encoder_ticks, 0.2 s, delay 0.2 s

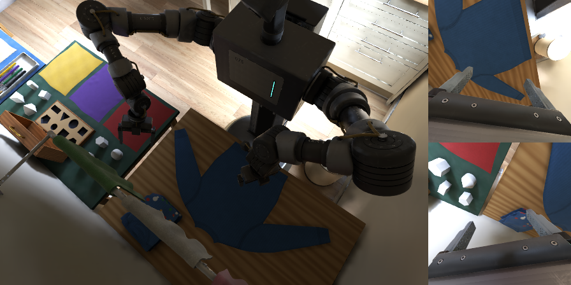R joints 118 43 -126 126 -57 -22 125, 540 -287 994, 51 3 -86, -58 75 -32, 110. L joints 136 25 -126 134 -53 20 -112, 393 197 1054, 0 0 -100, -82 57 0, 110. Torso joints 733. Base. Camera 618 267 1949, -25 -28 -93, -60 79 -8
3391,2543,619,3484,1394,1797,3469,110,3590,2337,612,3577,1450,2276,773,110,733,0,0,2048

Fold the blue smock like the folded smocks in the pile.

3362,2568,619,3511,1438,1712,3366,110,3556,2381,627,3581,1405,2255,841,110,733,0,0,2048
